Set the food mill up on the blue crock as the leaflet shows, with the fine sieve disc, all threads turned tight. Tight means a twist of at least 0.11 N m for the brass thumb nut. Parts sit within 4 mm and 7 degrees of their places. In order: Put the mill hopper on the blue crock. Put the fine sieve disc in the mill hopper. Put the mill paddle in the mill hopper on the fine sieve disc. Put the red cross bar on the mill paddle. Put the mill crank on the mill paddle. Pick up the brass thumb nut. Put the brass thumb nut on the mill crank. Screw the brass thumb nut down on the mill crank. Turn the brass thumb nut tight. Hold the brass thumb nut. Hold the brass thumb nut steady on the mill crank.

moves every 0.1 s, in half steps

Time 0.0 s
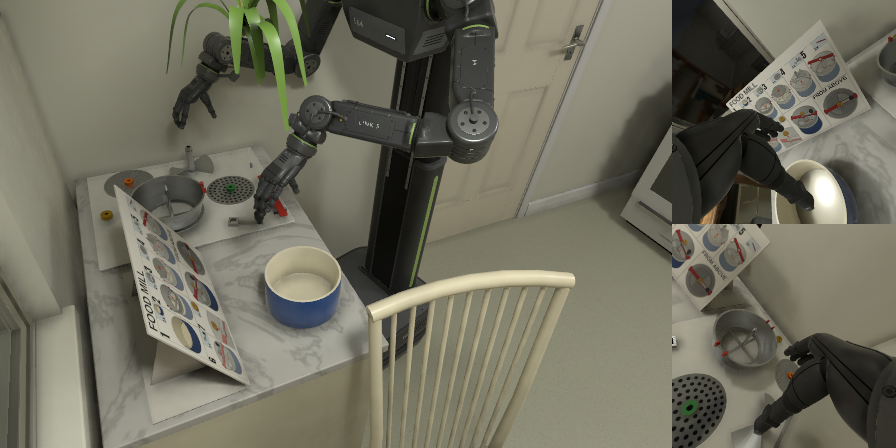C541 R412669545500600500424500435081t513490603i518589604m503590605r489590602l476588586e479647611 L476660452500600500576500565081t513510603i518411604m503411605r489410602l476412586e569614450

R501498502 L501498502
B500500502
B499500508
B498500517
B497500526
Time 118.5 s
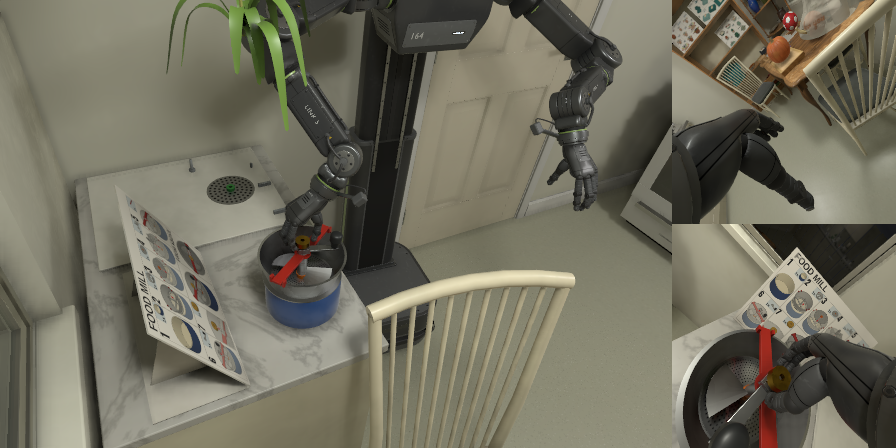C541 R491677437500600501418501443036t513515604i520564605m505564605r492534554l482533549e468584489 L640662471500600500467500594081t513510603i518411604m503411605r489410602l476412586e675616558

R498496501497372499500
R496496502497372499500
R498496501497376499500t500503500i499497500m500498500
R497496504497398499500t500505500i499495500m500495500
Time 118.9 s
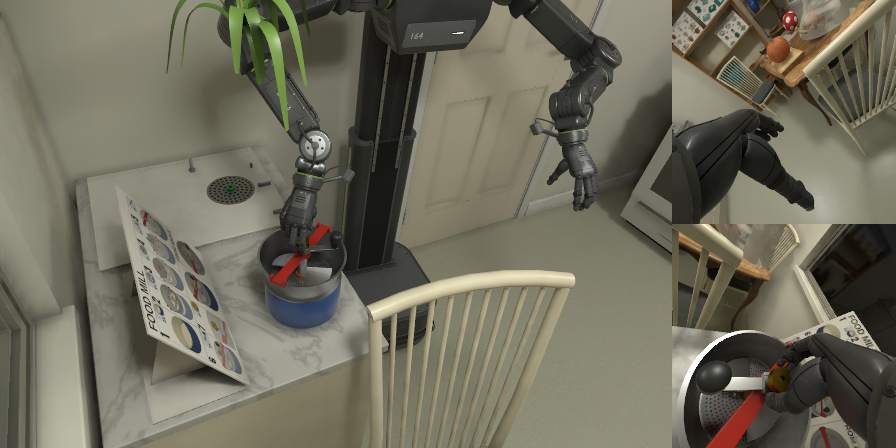C541 R491677437499600501479501402036t513515604i520563605m505563605r492534555l482533550e455585502 L640662471500600500467500594081t513510603i518411604m503411605r489410602l476412586e675616558

R496496502497428499500
R496496502499460498500t499504500i500495500m500495500e487502518
R496498502t499504500m500496500
R499498503499508498500t500504499i500498499m500498499
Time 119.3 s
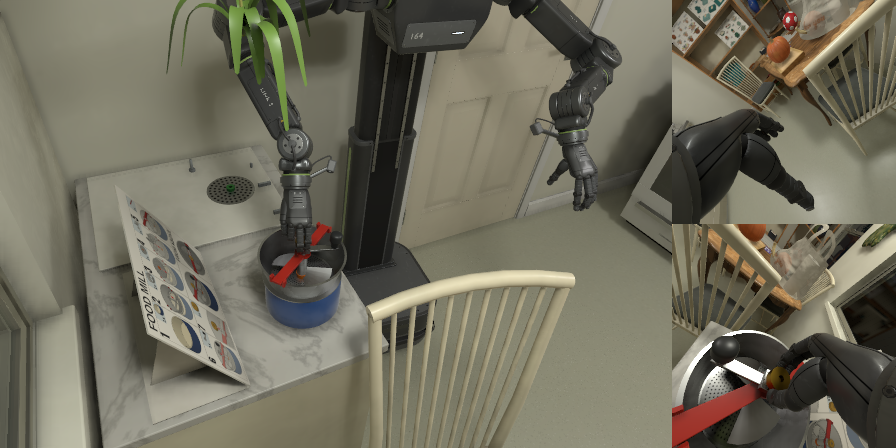C541 R491677437499600500512500401027t513519604i520559606m505559605r492534555l482533550e452584506 L640662471500600500467500594081t513510603i518411604m503411605r489410602l476412586e675616558

R501498502499530498500t501511497i499495498m500496498r500500498l501501498
R502500504500560500500t502518495i499491498m500493497
R501498502500584500500t502518495i499491498m500492497r500500497
R501498502500602500500t503519494i499489497m499491497l500500498
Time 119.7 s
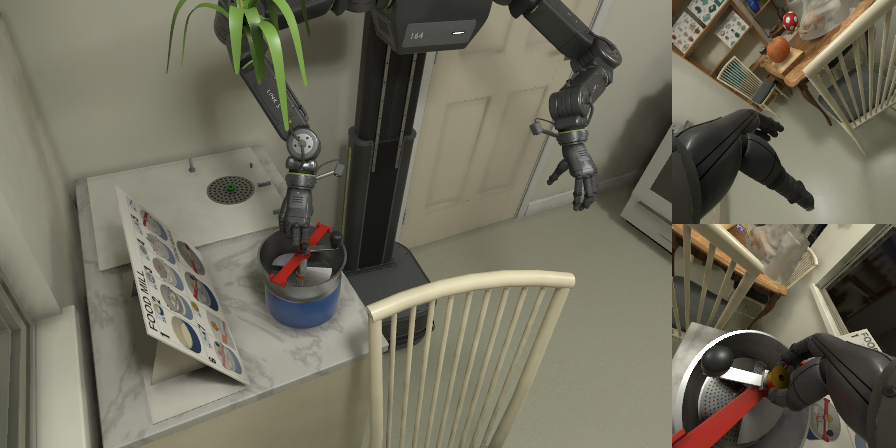C541 R490677437500600500484500401024t512521604i520558605m506558604r492534553l483533548e453586504 L640662471500600500467500594081t513510603i518411604m503411605r489410602l476412586e675616558

R501498502498608501500t503520494r500500498
R501498502499608503500r500500498l500500498e557516442
R501498502499608503500t503520494i498490498m500493498r500500498l500500498
R501498502501608502500t503518495i498491498r499500498e568512441
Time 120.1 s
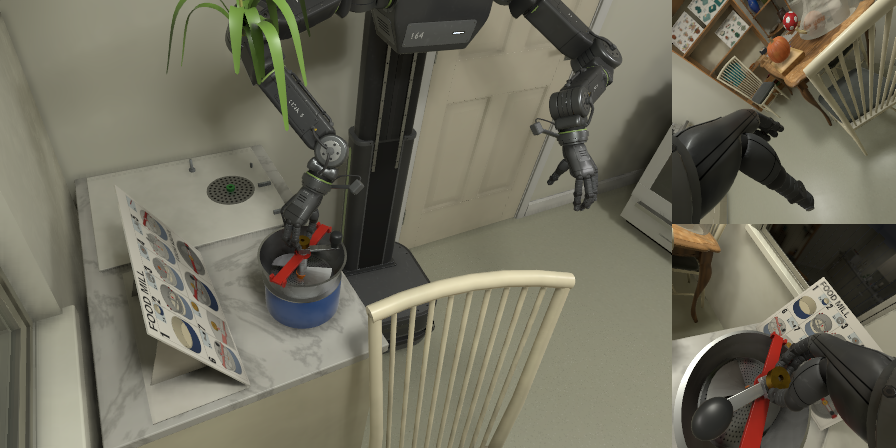C541 R490677437500600500428500430023t512521604i520557605m504556604r492534551l482533546e461589496 L640662471500600500467500594081t513510603i518411604m503411605r489410602l476412586e674616558

R501498502501608502500t503517495i499492498m501495498r499500498l500501498e574504440
R501498502501608502500t503515496i499493498m500496499r500500498e582486438
R501498502501608502500t502513497r500501498e592476435
R501496502499610503500t502512497i499494499m500497499l500501499e597474439
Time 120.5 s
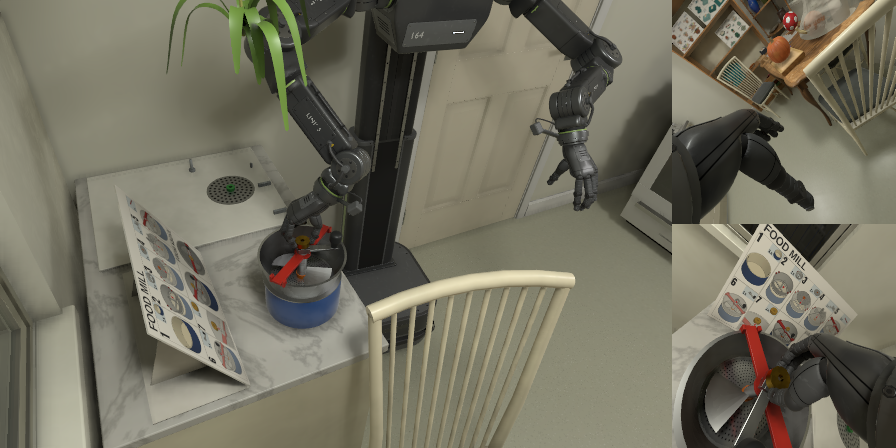C541 R491677437501600500401501486024t513521604i520558605m505557605r492534549l482534544e473588485 L640662471500600500467500594081t513510603i518411604m503411605r489410602l476412586e674616558

R500496500499604503500t501509498i499495499e590478452
R500496500498574501500t500503500i500498500m500499500
R498496501500540500500t500499500i500501500m500501500r500499501l500499501
Rt501499500m500501500
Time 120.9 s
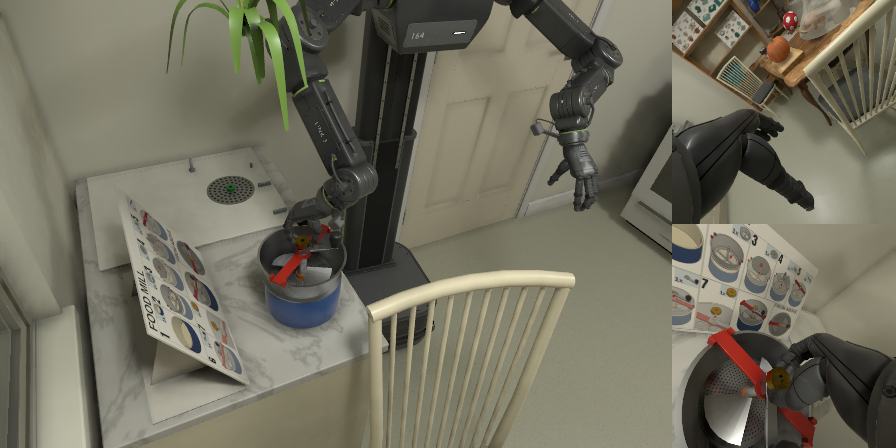C541 R491677437500600500406500534026t512520604i520558605m505558605r492534548l482535543e484585480 L640662471500600500467500594081t513510603i518411604m503411605r489410602l476412586e675616558

Rt501498500i500502500m500502500
Rt501499500i500503500m500502500
Rt501496500i500505500m500504500r500500501
Rt501496500m500504500r500500502l500500501
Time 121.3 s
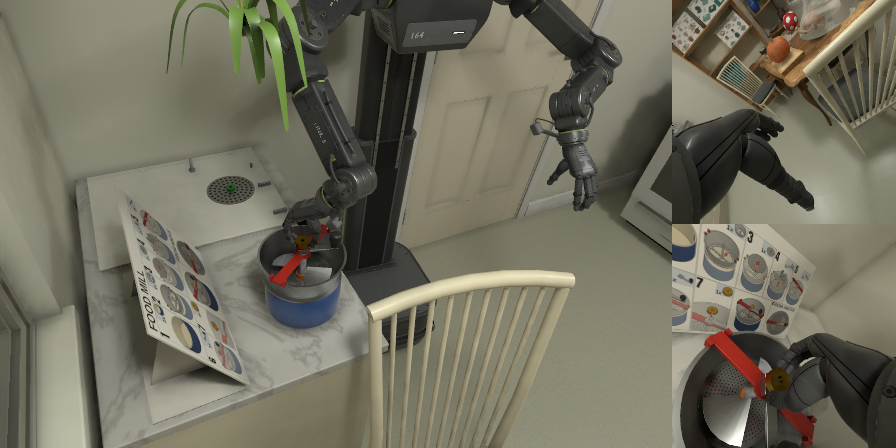C541 R491677437500600500406500535031t512517604i520561605m505560605r492534549l482534544e484585479 L640662471500600500467500594081t513510603i518411604m503411605r489410602l476412586e675616558

Rr500501504l501498503
R499498503500494500500t500499500m500502500l501499504e507494496
R499498503500458500500r500500503
R501498502500418500500r500499502l500500502
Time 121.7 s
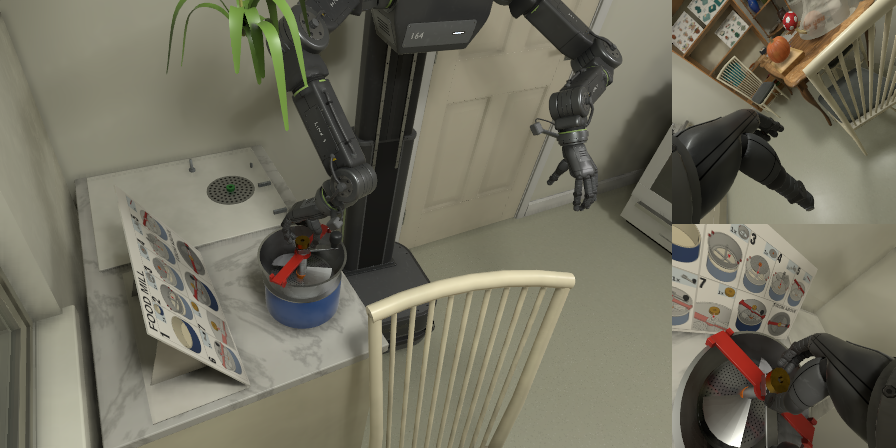C541 R490677437500600500404500529037t513514604i520564605m505564605r492534553l482533548e484584479 L640662471500600500467500594081t513510603i518411604m503411605r489410602l476412586e675616558

R500500504500386500500r500500502e443480526
R501500506500374500500r500500502l500500502e419502543
R503500505499372498500e402518562
R502498504499372498500e396530576
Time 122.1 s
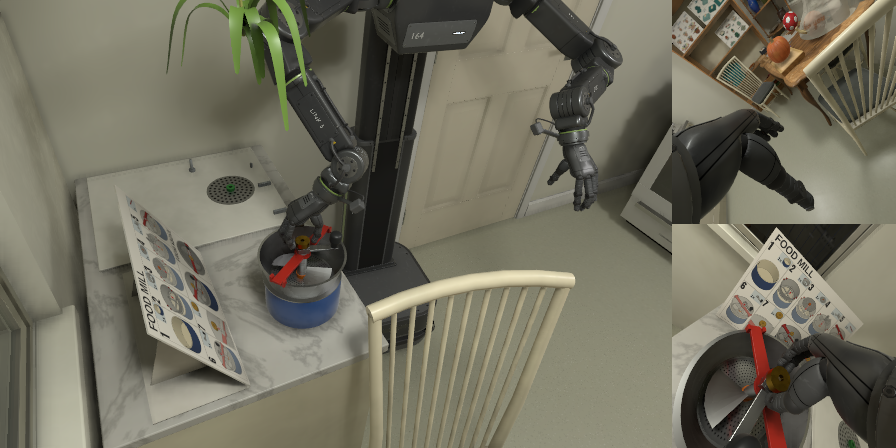C541 R491677437500600501408500460037t513514604i520564605m505564605r492534555l482533550e472583486 L640662471500600500467500594081t513510603i518411604m503411605r489410602l476412586e675616558

R498496501499372498500
R498496501497372499500e415516579
R500496500497372499500
R499498503497376499500t500503500i500497500m500498500
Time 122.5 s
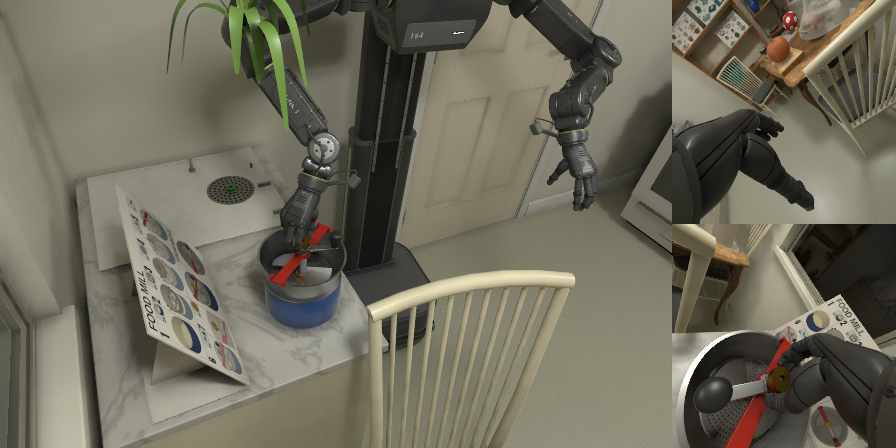C541 R491677437499600501461501408037t513514604i520564605m505564605r492534556l482533550e457585499 L640662471500600500467500594081t513510603i518411604m503411605r489410602l476412586e675616558

R497496504497398499500t500505500i500495500m500496500
R495496503497428499500t500505500i500495500m500496500
R496496502499458498500t500505500i500495500m500496500
R498498501499482498500t500504500i500499500m500496500
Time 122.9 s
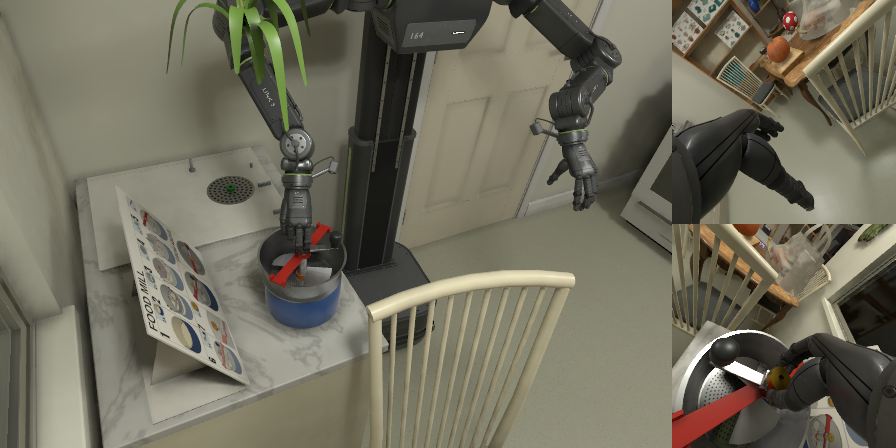C541 R490677437499600500509500400028t513519605i520560605m505560605r492534556l482533550e452584505 L640662471500600500467500594081t513510603i518411604m503411605r489410602l476412586e675616558

R501498502499508498500t500505499i499497499m500498499
R502498504500532500500t500511497i499494498m500496498r500500497l500500498
R502500504500562500500t501514496i499493498m500495498l501500498
R501498502500586500500
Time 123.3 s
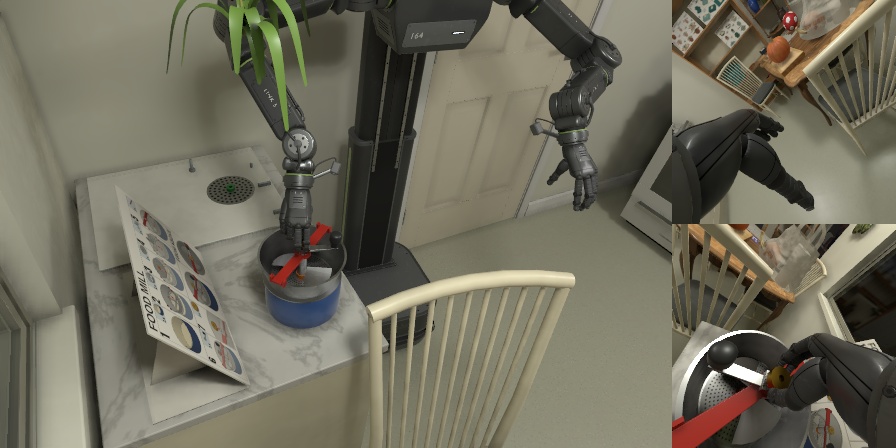C541 R491677437500600500496500400025t512521604i520559605m505559604r492534554l482533549e453585504 L640662471500600500467500594081t513510603i518411604m503411605r489410602l476412586e675616558

R501498502500600500500t502516496i499491498m500492498r500500498l501500498
R501498502500606500500t502518495i499490498m500491498r500500498
R501498502498608501500t502520494i498489498m500490497r500500498l500500498
R501498502499608503500r500500498l500500498e559518446
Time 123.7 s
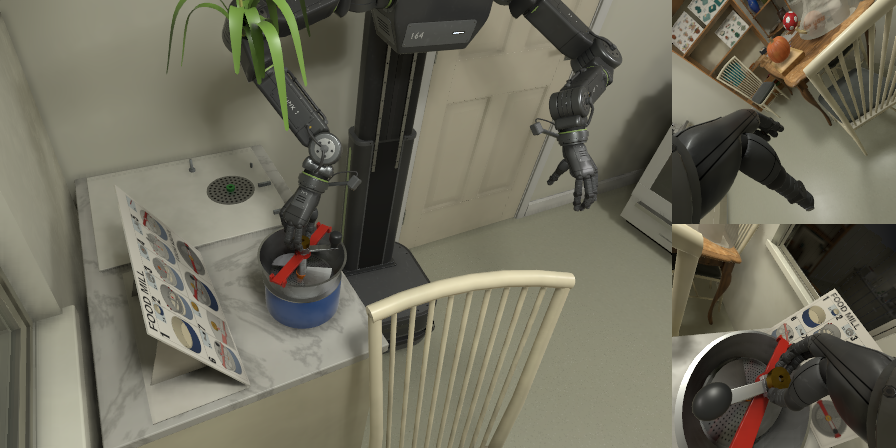C541 R491677437501600500440500420024t513521604i520557605m505558605r492534551l483533547e459588498 L640662471500600500467500594081t513510603i518411604m503411605r489410602l476412586e674616558

R502498504501608502500t502519494i498491498m500492497r500500498e566516444
R502498504501608502500t502517495i499492498m499493498r500500498l500500498e574502440
R500500504501608502500t502515496i499493498m499494498r500501498e582486438
R500498504501608502500t501513496m500495498l500501498e594476434
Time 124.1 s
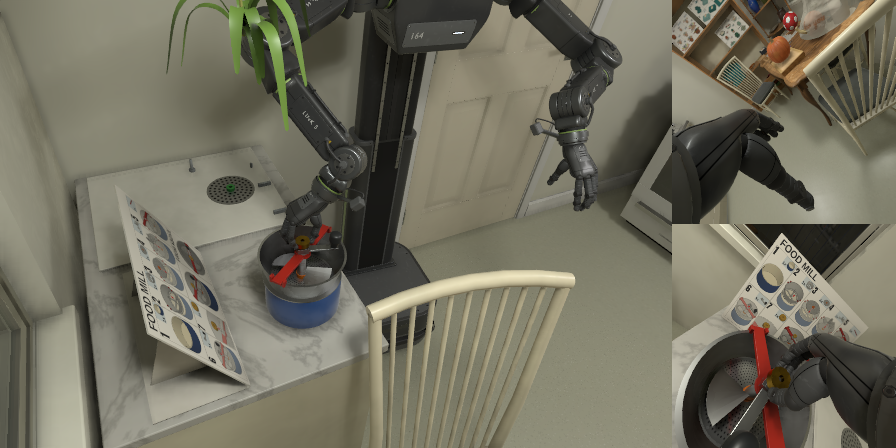C541 R491677437500600500404500472024t513521604i520558605m505558605r492534549l482533545e470589488 L640662471500600500467500594081t513510603i518411604m503411605r489410602l476412586e675616558

R499498503501608502500t501512497i499493498e594472443
R501496502501602502500t500509498i499495499m500497499e590480452
R501496502498574501500t500503500i500498500m499499500l500500501
R501496502498540501500t500501500i500501500m499501500
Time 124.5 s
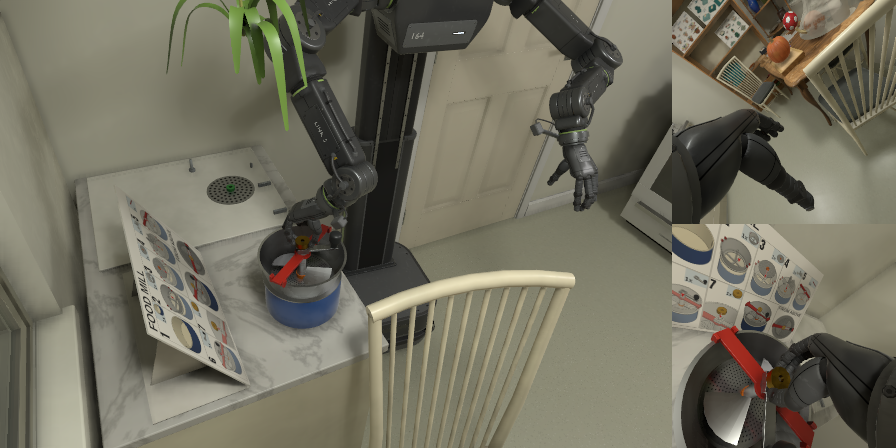C541 R491677437500600500405500530025t513520604i520558605m505558605r492534548l482534543e484585480 L640662471500600500467500594081t513510603i518411604m503411605r489410602l476412586e675616558

Rt500499500i500501500m500501500l500499501
Rt500499500i500502500m500502500
Rt500498500i500503500m500502500
Rt500495500i500505500m500504500r500500501l500500501
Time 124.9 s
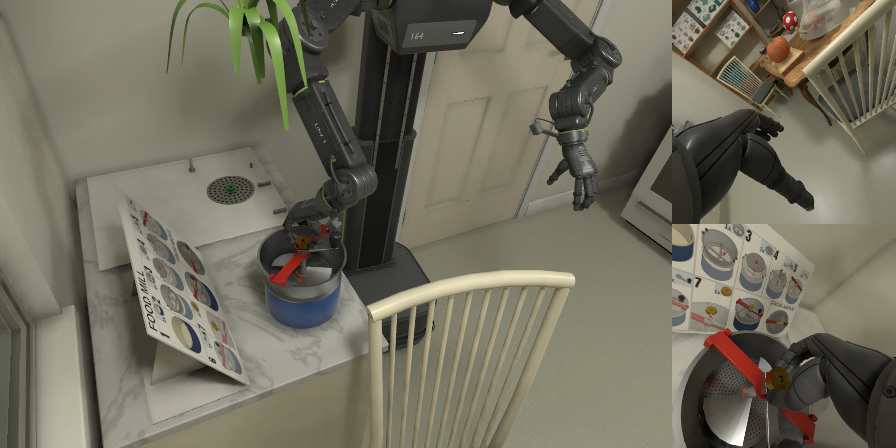C541 R491677437500600500407500536029t513518605i520560605m505560605r492534548l482533544e485585479 L640662471500600500467500594081t513510603i518411604m503411605r489410602l476412586e675616558

Rr500500503l501499502
Rt500497500r500499503l500500504
R499498503500494500500e507496496
R499498503500462500500m501501500r500500502e496484500
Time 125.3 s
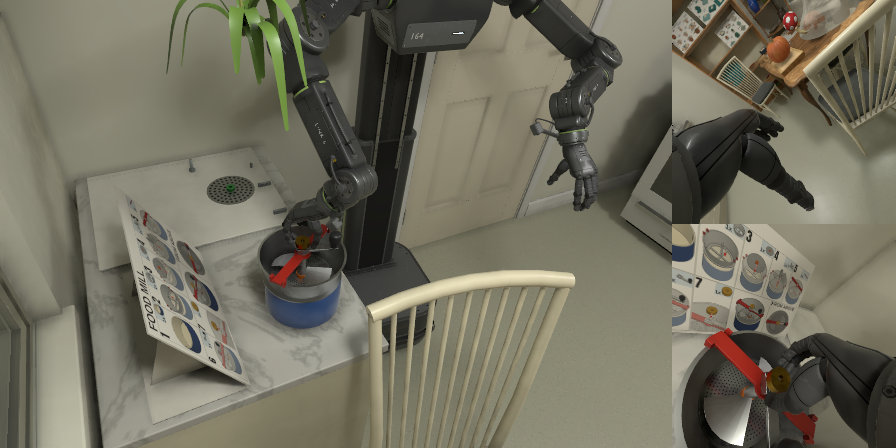C541 R491677437500600500407500535037t513514604i520564605m505563605r492534551l482533548e485585479 L640662471500600500467500594081t513510603i518411604m503411605r489410602l476412586e675616558

R499498503500426500500r500500502l500500501
R500498504500400500500l501500501
R500498504502390499500r500500502l501500501e436488532
R503500505502386499500l500500501e420510545
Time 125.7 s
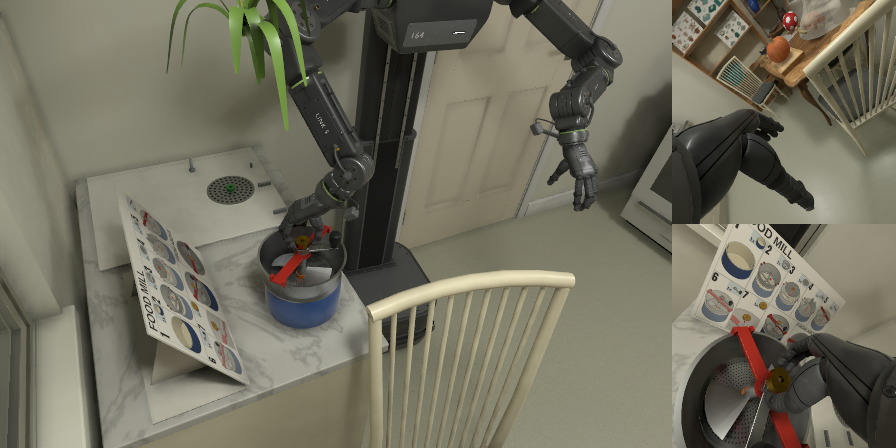C541 R491677437500600500401500486037t513514604i520564605m506564605r492534553l482533549e479581482 L640662471500600500467500594081t513510603i518411604m503411605r489410602l476412586e675616558

R502500504500386500500r500500502l500500501e406526562
R501500502499386498500e406530571
R498496501497388499500e413520574
R498496501497386499500e423512573
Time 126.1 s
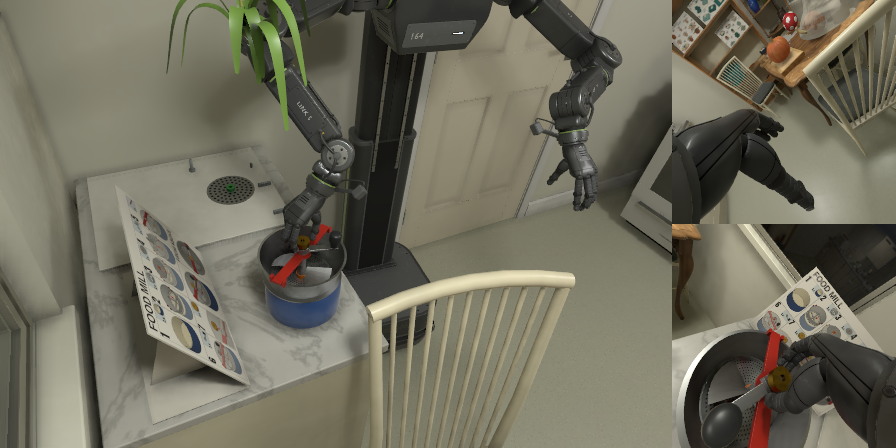C541 R491677437500600501432501427037t513514604i520564605m506564605r492534555l482533550e463585493 L640662471500600500467500594081t513510603i518411604m503411605r489410602l476412586e675616558

R499496503497390499500t499503500i499497500m500498500
R497496504499410498500t499505500i499495500m500496500
R496498502499434498500i500495500
R496498500499460498500t500505500i500495500m500496500
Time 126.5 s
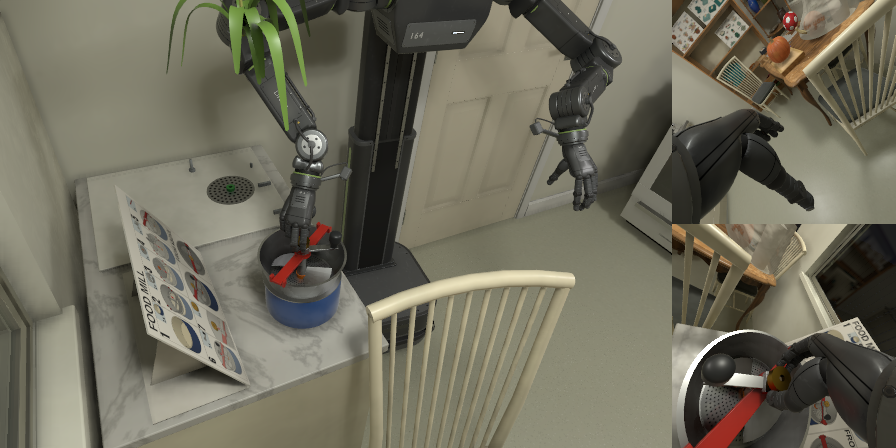C541 R491677437499600500481500402030t512518605i520560605m506561605r492534555l482533550e454585502 L640662471500600500467500594081t513510603i518411604m503411605r489410602l476412586e675616558

R498498501499482498500t500504500i500496500m500496500
R501498502499508498500t501504499i500498499m500499500
R501498502500532500500t501513497i499494499m499496499r499500498l500500498
R501498502500564500500t502520494i499491497m499493497
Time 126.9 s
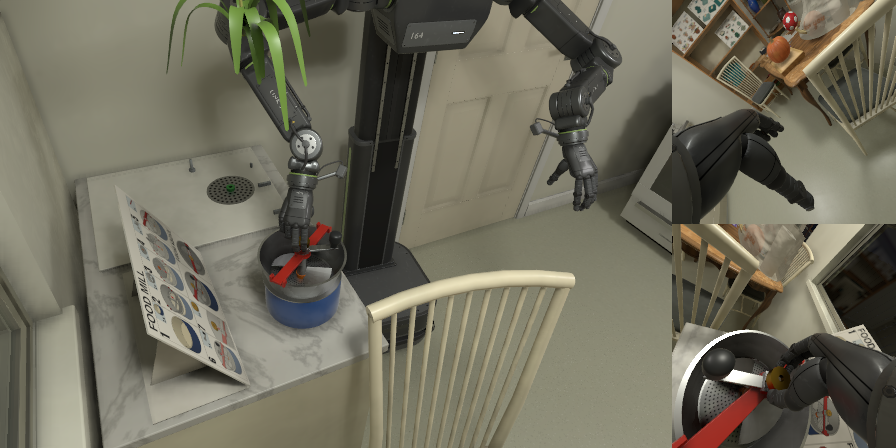C541 R490677437500600500483500401026t512520604i520558605m506559605r492534555l482533550e454585503 L640662471500600500467500594081t513510603i518411604m503411605r489410602l476412586e674616558

R501498502500590500500t502521494i499490498m499492497r500500497l501500498
R501498502498608501500t503522493i499489497m500491497l501501498
R501498502498614501500r500500498
R501498502499616503500t503520494r500500498l500500498e566518444
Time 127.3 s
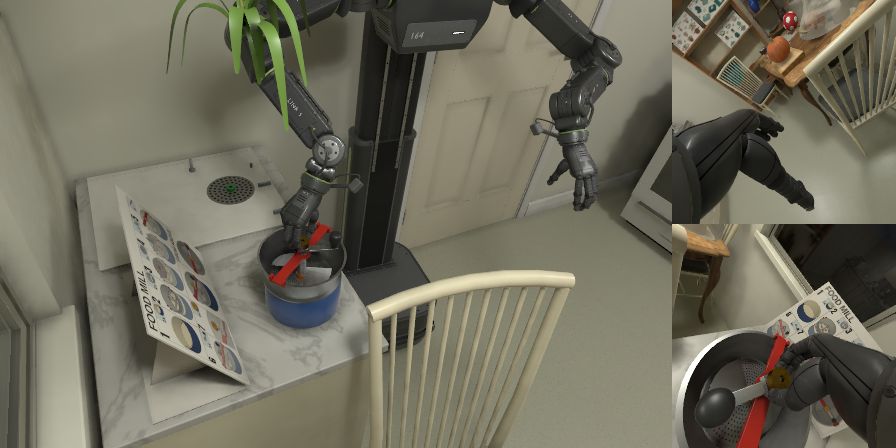C541 R491677437501600500432500426024t512521604i521557605m505558604r492534552l483533547e461588496 L640662471500600500467500594081t513510603i518411604m503411605r489410602l476412586e674616558

R500498504501616502500t503518495i498492498m500493498r500500498l500500498e574506440
R500498504501616502500t503517495r500500498e587492433
R500498504501616502500t503515496i498493498m500494498r500500498l500500498e596480433
R500498504501616502500t502513497m500495499r500500498e596474442
